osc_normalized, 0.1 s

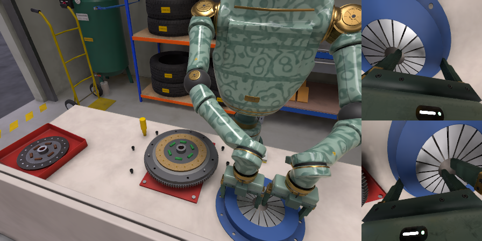R 511 15 34, 1 5 -100, 7 100 5, 97. L 501 145 34, -1 -4 -100, 8 100 -4, 97. Base. Camera 926 -40 642, -75 -27 -60, -33 95 -1

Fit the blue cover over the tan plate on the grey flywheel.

[0.001, 0.005, 0.011, 0.000, 0.000, 0.000, -0.28, -0.005, -0.007, 0.007, -0.004, 0.005, -0.002, -0.28, 0.000, 0.000, 0.000]
